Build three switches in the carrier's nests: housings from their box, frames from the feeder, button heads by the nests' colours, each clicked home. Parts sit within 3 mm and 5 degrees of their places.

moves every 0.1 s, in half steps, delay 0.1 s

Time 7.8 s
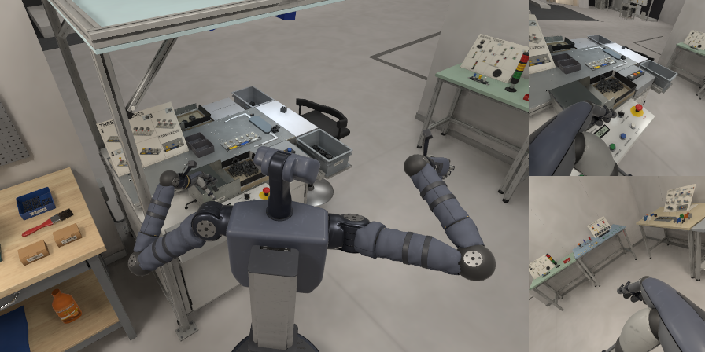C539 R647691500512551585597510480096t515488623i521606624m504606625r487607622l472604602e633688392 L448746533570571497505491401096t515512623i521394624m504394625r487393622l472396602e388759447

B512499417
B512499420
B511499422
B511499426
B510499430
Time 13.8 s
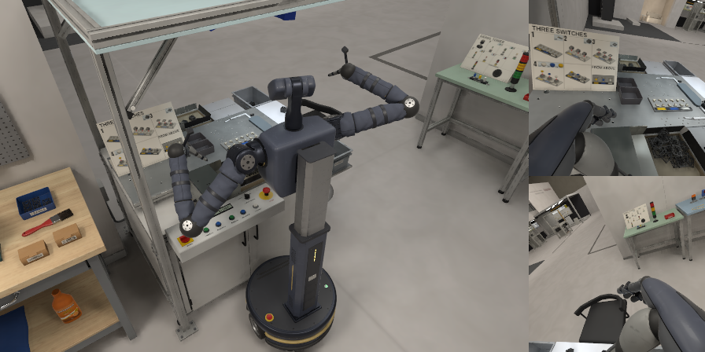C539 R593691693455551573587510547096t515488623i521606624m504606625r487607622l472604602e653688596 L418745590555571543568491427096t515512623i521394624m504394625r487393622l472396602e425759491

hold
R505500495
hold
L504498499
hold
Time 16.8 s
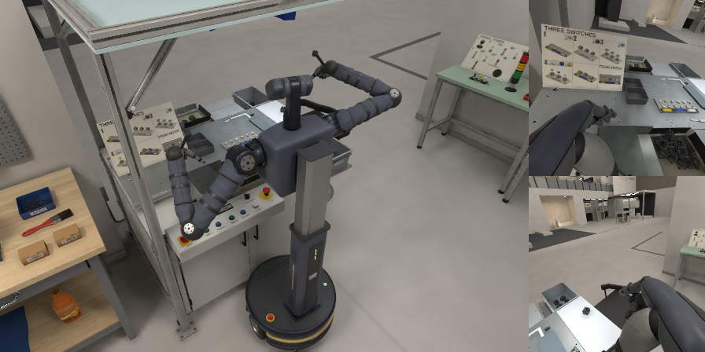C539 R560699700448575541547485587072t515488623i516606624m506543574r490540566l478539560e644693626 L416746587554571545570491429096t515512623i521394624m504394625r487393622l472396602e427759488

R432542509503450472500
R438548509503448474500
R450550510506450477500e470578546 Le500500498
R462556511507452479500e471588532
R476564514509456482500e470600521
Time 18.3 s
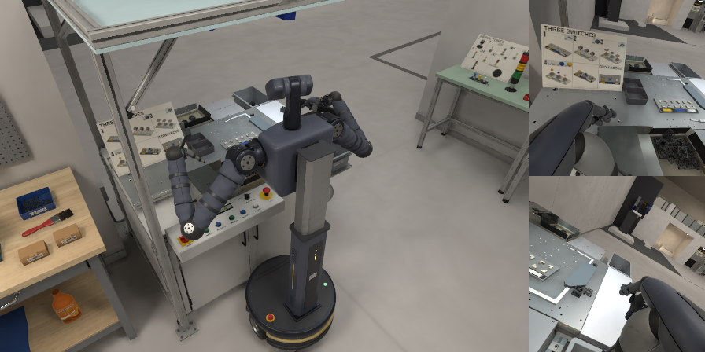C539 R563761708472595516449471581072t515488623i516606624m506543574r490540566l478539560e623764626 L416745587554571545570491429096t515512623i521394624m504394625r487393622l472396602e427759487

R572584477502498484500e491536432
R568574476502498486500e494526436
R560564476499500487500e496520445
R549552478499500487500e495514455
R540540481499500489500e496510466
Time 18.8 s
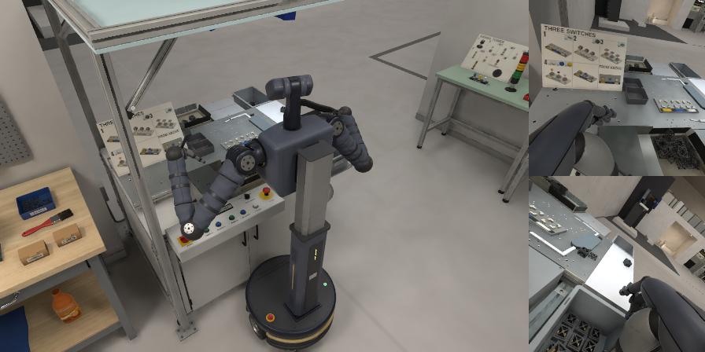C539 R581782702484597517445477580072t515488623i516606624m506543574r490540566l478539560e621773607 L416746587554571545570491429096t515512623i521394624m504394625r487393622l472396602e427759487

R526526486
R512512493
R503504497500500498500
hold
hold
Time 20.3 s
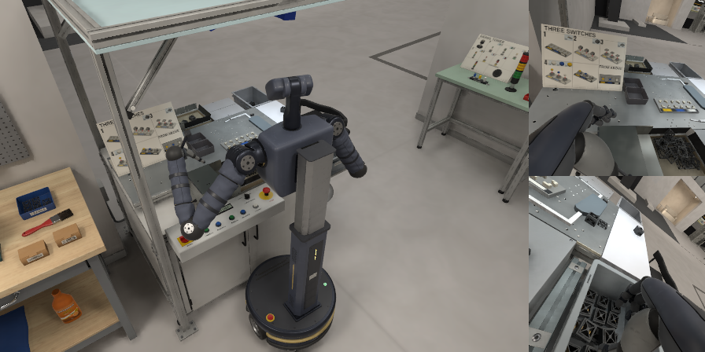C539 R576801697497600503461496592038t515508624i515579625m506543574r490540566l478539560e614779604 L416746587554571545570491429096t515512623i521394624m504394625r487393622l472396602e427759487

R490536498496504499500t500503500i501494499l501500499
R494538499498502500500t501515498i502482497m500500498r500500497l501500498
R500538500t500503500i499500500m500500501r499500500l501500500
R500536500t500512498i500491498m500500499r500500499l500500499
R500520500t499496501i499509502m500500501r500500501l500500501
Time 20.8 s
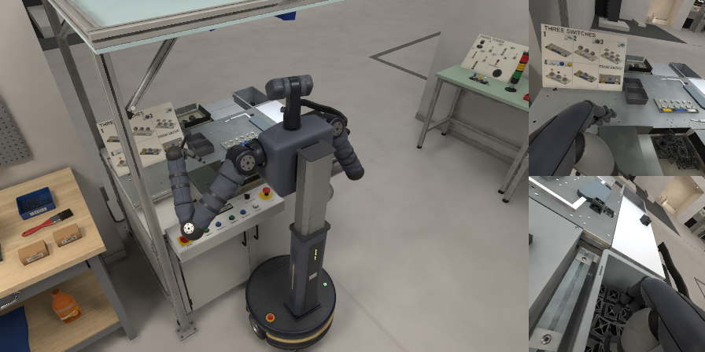C539 R575811697498600500463499593020t516521624i516569625m506543574r490540565l479539559e611781602 L416746587554571545570491429096t515512623i521394624m504394625r487393622l472396602e427759487

R500506500i500506501
Rr500500501
hold
R500504500
R500524500499502498500
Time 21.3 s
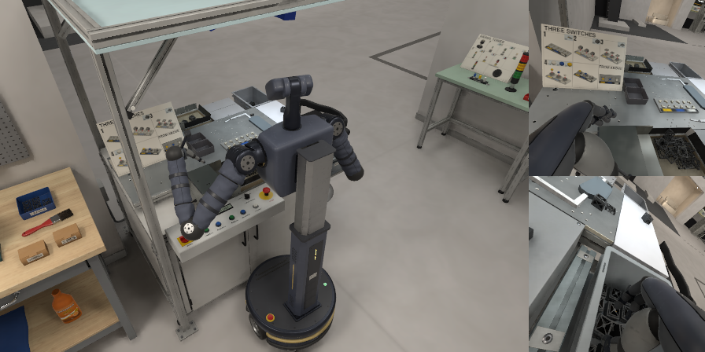C539 R575813697498600500463499593026t515518625i515575626m506543574r490540566l479539560e610782601 L416746587554571545570491429096t515512623i521394624m504394625r487393622l472396602e427759487

R500546498
R500548500
R500538500
R500518500
hold
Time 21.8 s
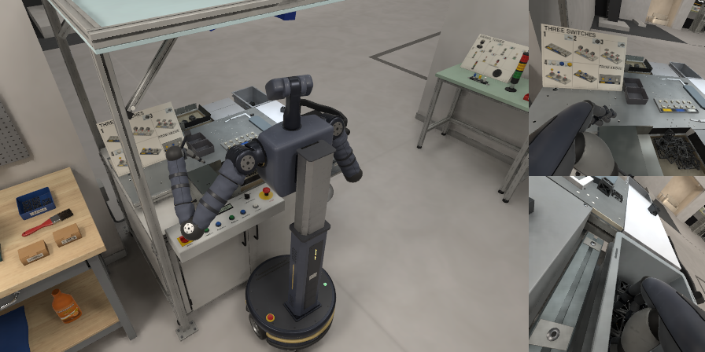C539 R575823697499600500464500593027t515518625i515576626m506543574r490540566l479539560e608783599 L416746587554571545570491429096t515512623i521394624m504394625r487393622l472396602e427759487

hold
R500500500t500507500i499495500
hold
Ri500495500
Rt500506500i500494500
Rt500505500i500494500
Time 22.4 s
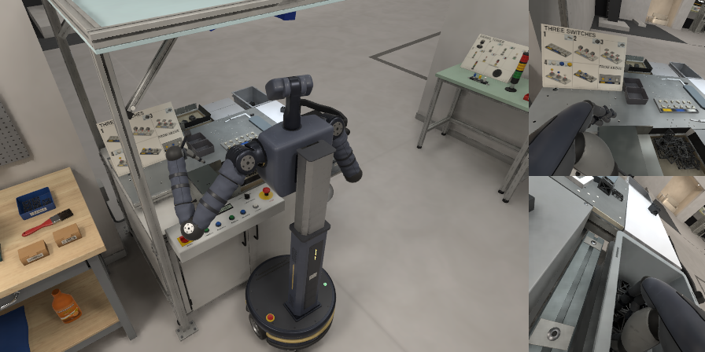C539 R575823697499600500464500593018t515524625i515571626m506543574r490540566l479539560e608783599 L416746587554571545570491429096t515512623i521394624m504394625r487393622l472396602e427759487

Rt501505499i501494499
Rt501512496i502487496m500500498r500500497l500500498
Rt502520494i503481494m500500497l501500497
Rt502521494i503481494m500500497r500500497
Rt502521494i503481495m500500497r500500497l501501497
Ri502481494m500500497r500500497
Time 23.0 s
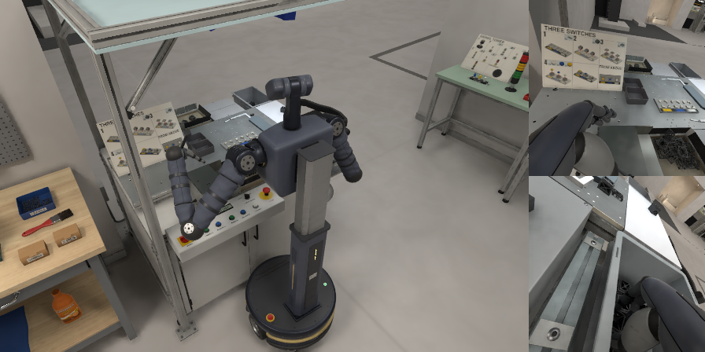C539 R575823697499600500464500593016t515526624i516569625m506543571r490540563l479539557e608783599 L416746587554571545570491429096t515512623i521394624m504394625r487393622l472396602e427759487

Rm500500497r500500497l500500498
Rm500500497r500500497l500500498
R500482500e498500501
R500448500m500500497r500501497l500501498e504498509
R498418500502500500500e511492515
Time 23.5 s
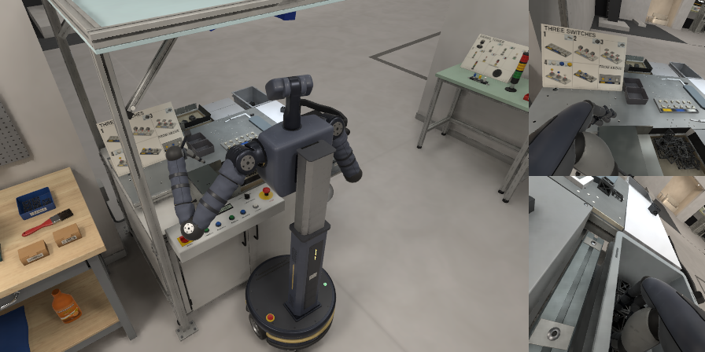C539 R575822697499600500464500593015t515526624i515569625m506543567r490540559l479540554e608783599 L416745587554571545570491429096t515512623i521394624m504394625r487393622l472396602e427759487

R494402500506500501500
R484400500510500502500m500501498r499501499l500501498
R467408500515498504500
R444424502521496507500
R420446504524494510500m500501499r500502499
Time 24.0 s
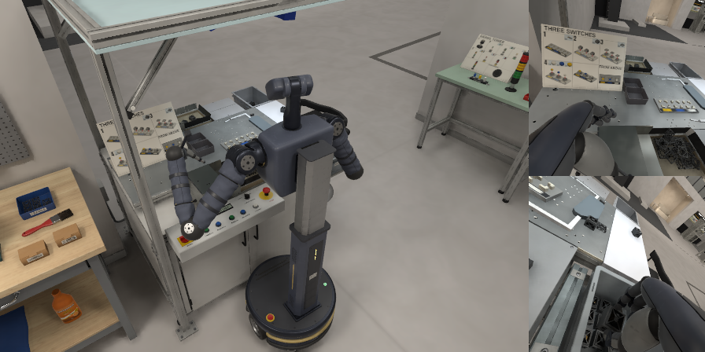C539 R571797697497600508464492593016t515526624i515569625m506544563r490541557l478541551e610781603 L416745587554571545570491429096t515512623i521394624m504394625r487393622l472396602e427759487

R408462505526492511500
R402468504526492511500
R400474503522492510500
R399484507515492508500
R397494509507492506500
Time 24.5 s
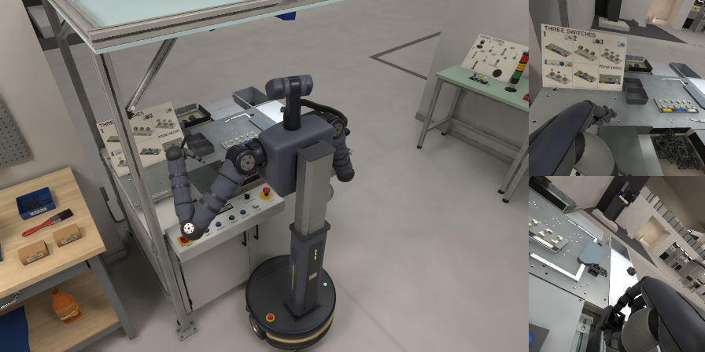C539 R546786699487595530460467586016t515526624i515569625m506545563r490543556l478541551e598786604 L416746587554571545570491429096t515512623i521394624m504394625r487393622l472396602e427759487

R397498509503492503500
R397500509502492500500e427510527
R397500509502490500500e442502535
R397500507503490503500e458496543
R397500509503492503500e467490549
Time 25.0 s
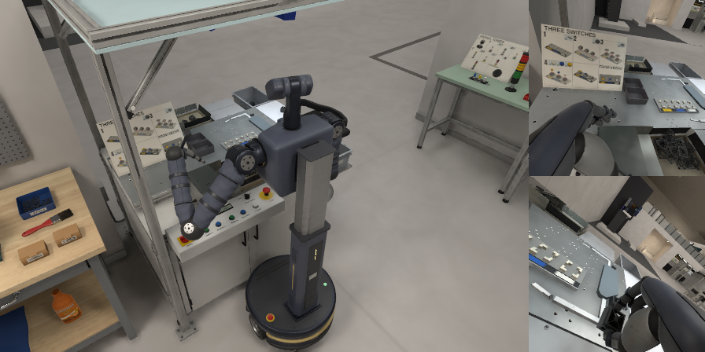C539 R517785701482593532454463581016t515526624i515569625m506545563r490543556l478541551e580789613 L416746587554571545570491429096t515512623i521394624m504394625r487393622l472396602e427759487

R398500513498492500500e458484557
R401498522493492496500e450472574
R411498535484494490500e443460586
R426496547477496486500e433446592
R439498552471498482500e437434593
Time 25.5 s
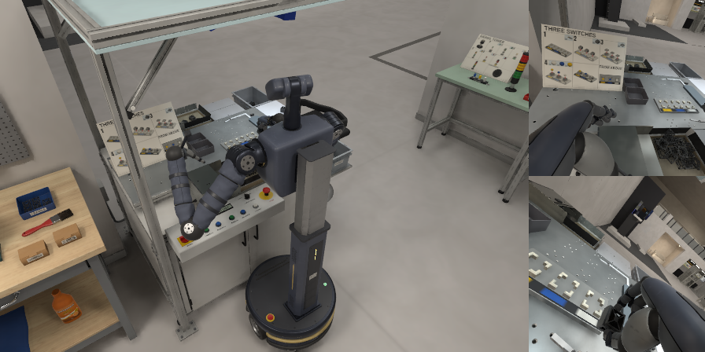C539 R490785706483595526447469579016t515526624i515569625m506545563r490543556l478541551e567783631 L416745587554571545570491429096t515512623i521394624m504394625r487393622l472396602e427759487

R446502550471498482500e438426587
R459508539475498483500e453432569
R474522522481498487500e468452543
R489524512487500493500
R497512503494500499500
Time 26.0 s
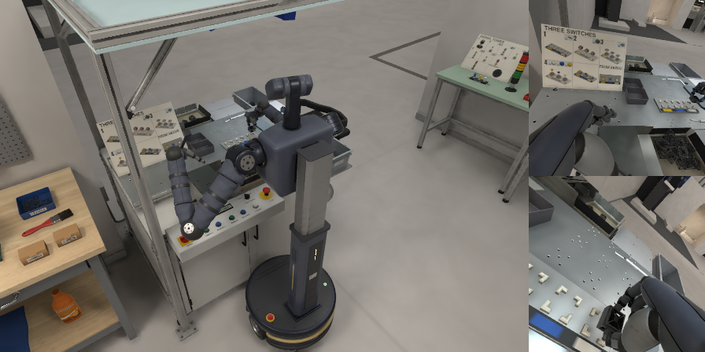C539 R477788717499600503443497582016t515526624i515569625m506545563r490543556l478541551e553766651 L416746587554571545570491429096t515512623i521394624m504394625r487393622l472396602e427759487

hold
R502500500500500500500
hold
hold
R500514498
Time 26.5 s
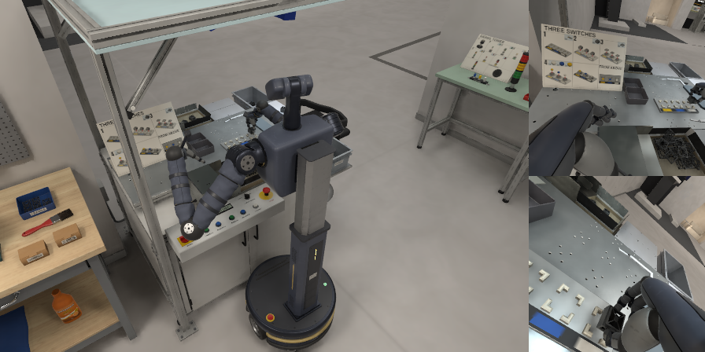C539 R477789717500600500443500582016t515526624i515569625m506545563r490543556l478541551e551765652 L416746587554571545570491429096t515512623i521394624m504394625r487393622l472396602e427759487

R502528499
R502528500
R500520500
R500516500
R500516500
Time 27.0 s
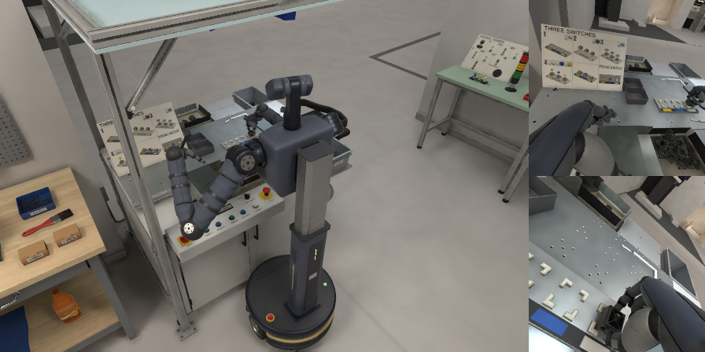C539 R477795717500600500443500582016t515526624i515569625m506545563r490543556l478541551e552766650 L416746587554571545570491429096t515512623i521394624m504394625r487393622l472396602e427759487

R500514500
R500512498
hold
hold
R500504500
hold
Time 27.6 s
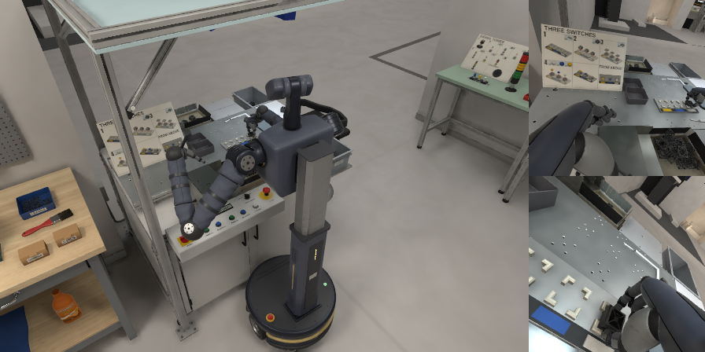C539 R477797717500600500443500582016t515526624i515569625m506545563r490543556l478541551e552767649 L416745587554571545570491429096t515512623i521394624m504394625r487393622l472396602e427759487

Rt501515496i502485496
Rt501505499i501495499
Rt500499500i500501500
R500502500t500498500i500502500
R500500500t500497500i500503500
Rt500496500i500504500
R502492499t500494500i500505500m500499505r500498504l500500503
R514464493500500506500i500503500m500498507r500499503l500499503
R531442485503500513500t500497500i500501500m500499508r500498507l501498506
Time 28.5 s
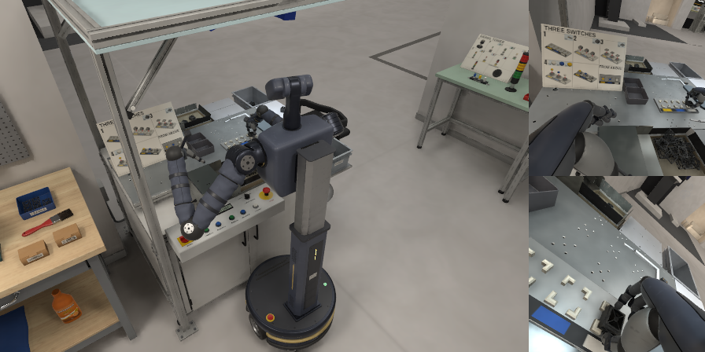C539 R477796717500600500443500582025t515519624i515575625m506544565r490542558l478541552e552767649 L416746587554571545570491429096t515512623i521394624m504394625r487393622l472396602e427759487

R558448467502500523500m500500506r500500504l500499504
R584468454502500532500m500500505r500500504l500500503
R601480454503498530500r500500502l500500502
R606486463502496523500r500500502
R606492480500494515500
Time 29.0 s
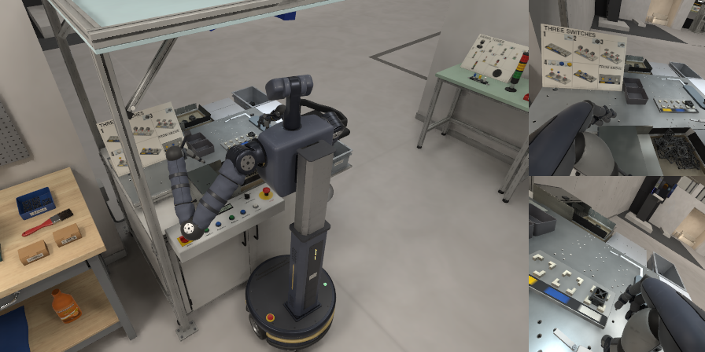C539 R496785707477597503444484581027t515518624i515576625m506543574r490541564l478540558e573776641 L416745587554571545570491429096t515512623i521394624m504394625r487393622l472396602e427759487

R607498492499492506500r500500502l500500501
R610500499498490500500r500499501
R611502502497490497500r500499501
R610500499496492499500l501500501
R610500499498492500500
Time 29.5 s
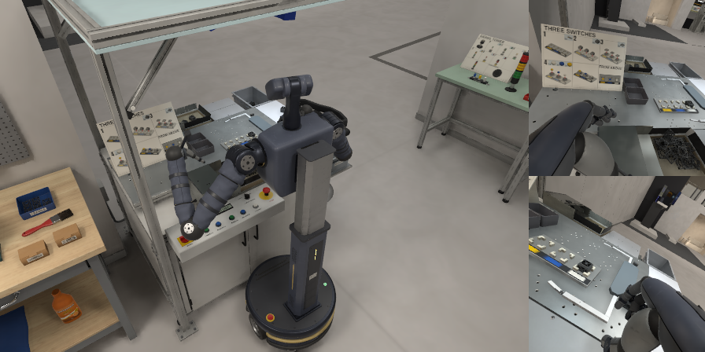C539 R526785705473596500439483577027t515518624i515576625m506543574r490540566l478540559e601775633 L416745587554571545570491429096t515512623i521394624m504394625r487393622l472396602e427759487

R610500499499492498500
R610502499499492498500
R608506499499490496500e551478470
R606512498498490491500
R601522499500490485500
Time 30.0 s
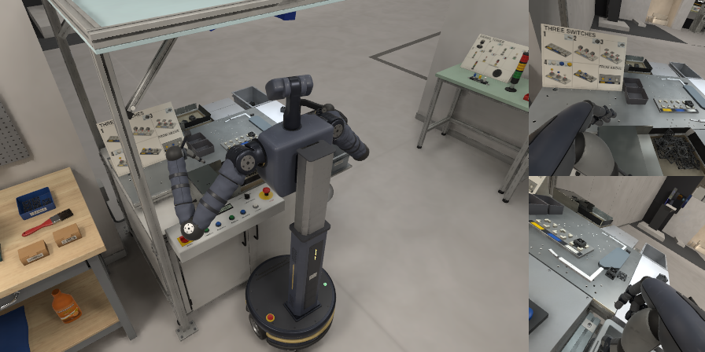C539 R556786705476597498432485572027t515518624i515576625m506543574r490540566l479540559e620768625 L416746587554571545570491429096t515512623i521394624m504394625r487393622l472396602e427759487

R599532499503490480500
R596542498504490476500
R587552498504490478500
R562570499503494482500
R535586501502498486500
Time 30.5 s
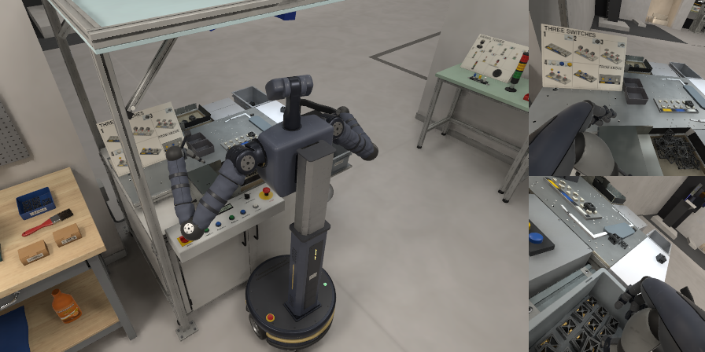C539 R582797705493600499424496565027t515518624i515576625m506543574r490540566l479540559e629763618 L416745587554571545570491429096t515512623i521394624m504394625r487393622l472396602e427759487

R516582500501500490500
R506562500502500492500
R502532499
R500510498
hold
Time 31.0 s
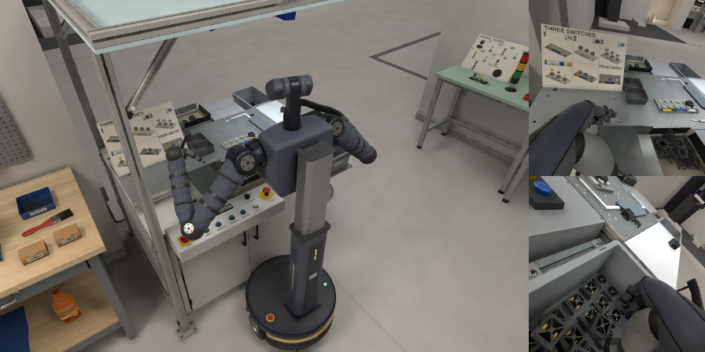C539 R586813705500600500424500565027t515518624i515576625m506543574r490540566l479540559e627766615 L416746587554571545570491429096t515512623i521394624m504394625r487393622l472396602e427759487

hold
R500524500500500502500
R500548500
R500550500
R500538500
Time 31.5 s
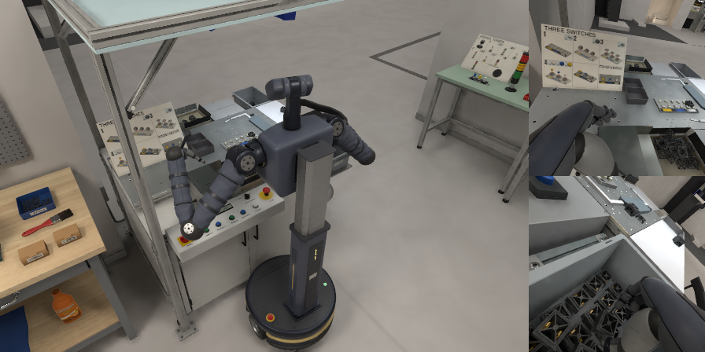C539 R586819704499600499424500565027t515518624i515576625m506543574r490540566l479540559e625767615 L416746587554571545570491429096t515512623i521394624m504394625r487393622l472396602e427759487

R500520500
R500506500500500500500
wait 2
Rt500504500i500496500
Rt500505500
Rt500505500i500496500
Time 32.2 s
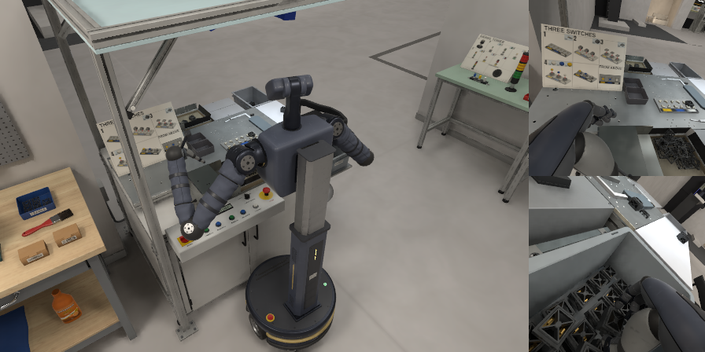C539 R586823705499600499424500565025t515519624i515574625m506543574r490540566l479540559e624769615 L416746587554571545570491429096t515512623i521394624m504394625r487393622l472396602e427759487

Rt500504500i500496500
Rt500504500i500496500
Rt500504500i500496500
Rt500501500i500499500
Rt501507498i501492498m500500499r500500499l500500499
Rt501515496i502485496m500500497r500500497l500500497
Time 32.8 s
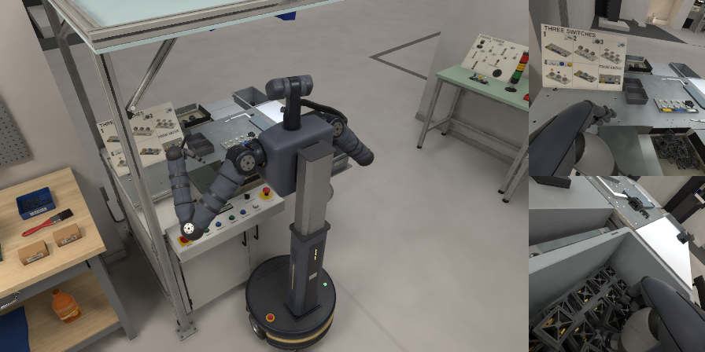C539 R586823705499600499424500565018t515524625i515571626m506543574r490540566l479540559e624769615 L416746587554571545570491429096t515512623i521394624m504394625r487393622l472396602e427759487

Rt502520494i503480494
Rm500500497r500500497
Rm500500497r500500497l501501498
Rm500500497l501501498
Rm500500497r500500497l501501498
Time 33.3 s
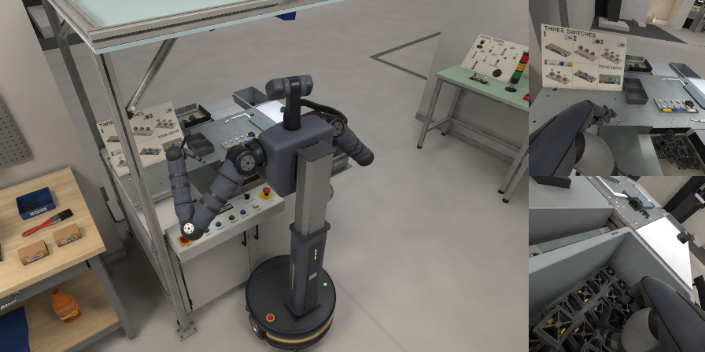C539 R586823705499600499424500565015t515526624i516569625m506543569r490540562l479540556e624769615 L416746587554571545570491429096t515512623i521394624m504394625r487393622l472396602e427759487

Rm500500497r500500497l500500498
R500494500
R500464500m500500497r500501497l500500498
R500428500
R496406499503500503500
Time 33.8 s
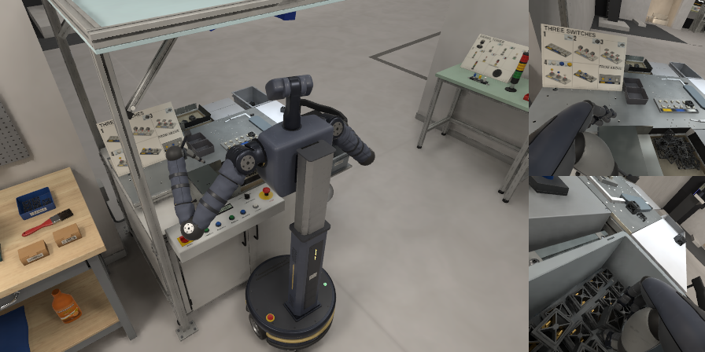C539 R586818705499600500424500565015t515526624i516569625m506543565r490541558l479541553e625768615 L416746588554571545570491429096t515512623i521394624m504394625r487393622l472396602e427759487

R490398499506500508500m500501498r499501499l500501499
R474404497510502511500
R455414499513504514500
R430436499518506519500t502518495r500502499
R412454498521506524500e463540484
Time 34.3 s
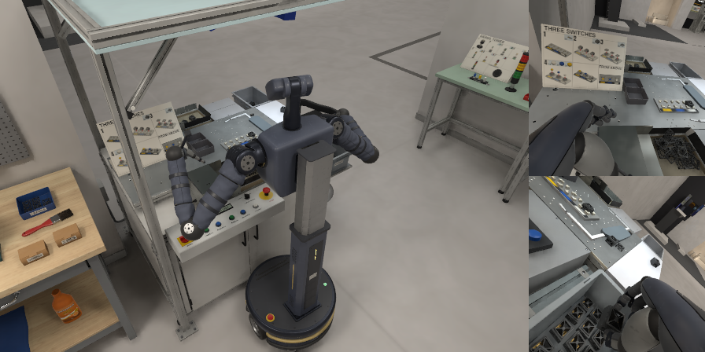C539 R578793705490599509426487566016t515526624i516569625m506544563r490542557l478542552e629764614 L416745587554571545570491429096t515512623i521394624m504394625r487393622l472396602e427759487

R402466497519508523500e452548486
R399470499518508519500
R397482500513508514500
R395492500508508508500
R392498501503508503500
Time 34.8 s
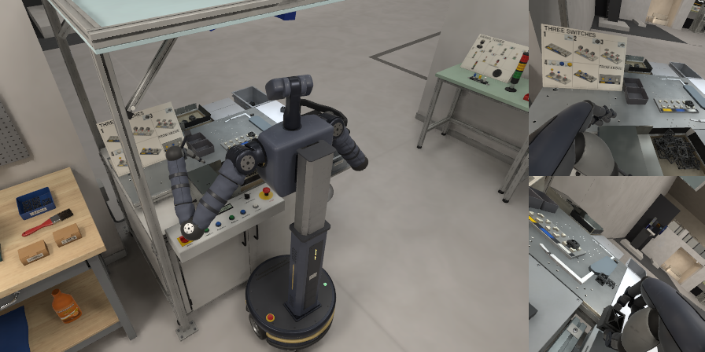C539 R550785705475593526435464567016t515526624i516569625m506544563r490543556l478542551e617775613 L416745587554571545570491429096t515512623i521394624m504394625r487393622l472396602e427759487

R392498501501508502500e417538526
R392500501501508502500e408536522
R393500499502508500500e407530517
R395498500502508500500e403524514
R395500500501508502500
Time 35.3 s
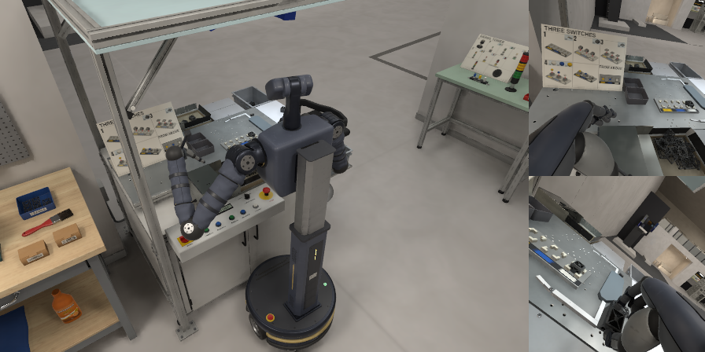C539 R520785705476593529441462571016t515526624i516569625m506544563r490543556l478542551e594784619 L416745587554571545570491429096t515512623i521394624m504394625r487393622l472396602e427759487

R392500501502508500500
R392500501500506498500e415500524
R392498503491504494500e426484547
R391498505484504490500e432466571
R389496505479504486500e434448588
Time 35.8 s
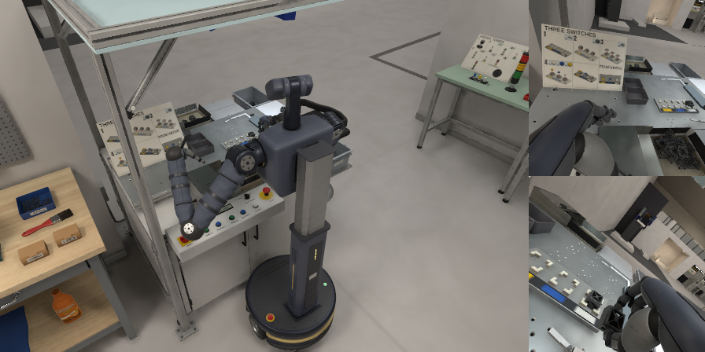C539 R491785706480594526444467576016t515526624i516569625m506544563r490543556l478542551e569785626 L416746587554571545570491429096t515512623i521394624m504394625r487393622l472396602e427759487

R391498505475502483500e431434592
R395500506475502483500e426422586
R404504504477502484500e426418572
R433516503479500484500e444432550
R464528503482500489500e466456528
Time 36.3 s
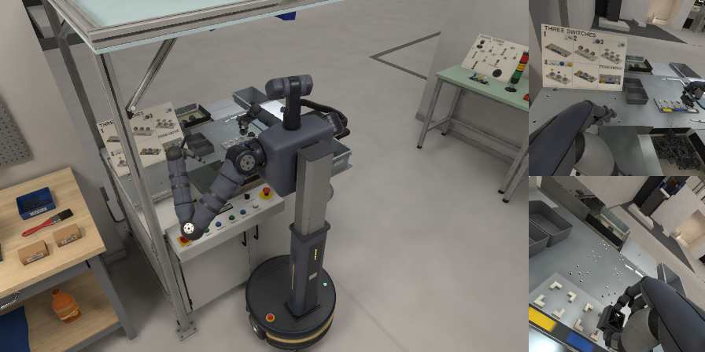C539 R463786706497600506443493582016t515526624i516569625m506544563r490543556l478542551e549767649 L416746587554571545570491429096t515512623i521394624m504394625r487393622l472396602e427759487

R487522501e487482511
hold
hold
R500500500500500500500
hold
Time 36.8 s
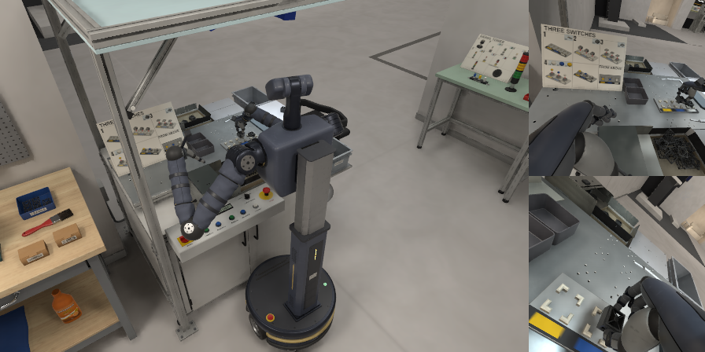C539 R461789707500600500443500582016t515526624i516569625m506544563r490543556l478542551e545761653 L416745587554571545570491429096t515512623i521394624m504394625r487393622l472396602e427759487

hold
R501514496502500500500
R501526494504502501500
R503526497
R500520500
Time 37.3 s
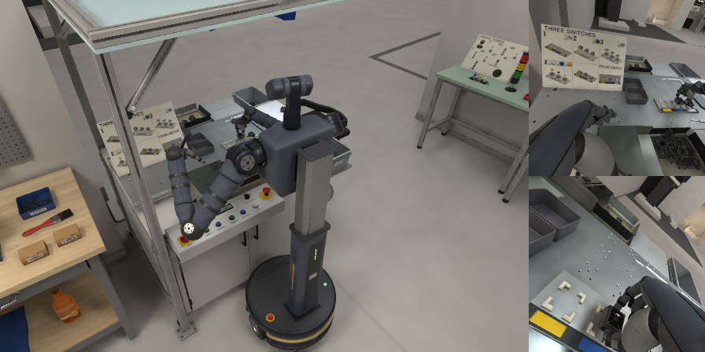C539 R461793706500600502444499583016t515526624i516569625m506544563r490543556l478542551e545762651 L416746587554571545570491429096t515512623i521394624m504394625r487393622l472396602e427759487

R500518500
R500516500
R500514500
R500512500
hold
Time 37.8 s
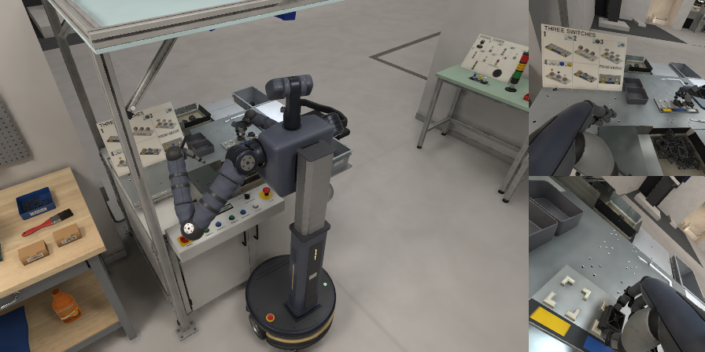C539 R460797706500600502444499583016t515526624i516569625m506544563r490543556l478542551e546764650 L416746587554571545570491429096t515512623i521394624m504394625r487393622l472396602e427759487

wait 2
Rt502514497i501485497
Rt501505499i500495499
R500500500t500499500i500501500
Rt500498500i501502500
R500498500t500497500i501503500
R502492499t500496500i500504500
